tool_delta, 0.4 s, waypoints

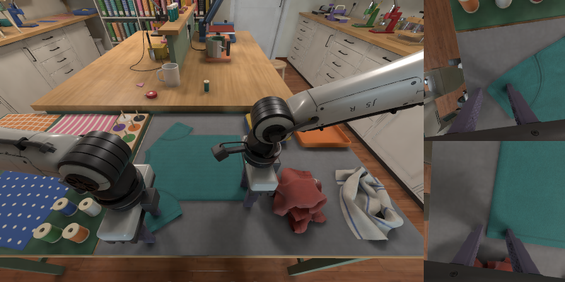R 97 420 204, 0 100 0, -1 0 100, 47. L -146 422 123, 0 100 -1, -1 1 100, 50. Base. Head 0 46. Camera 1258, 0 72 70, 100 0 0

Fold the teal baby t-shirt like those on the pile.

R500500502 L500500502 B500500500 E500501
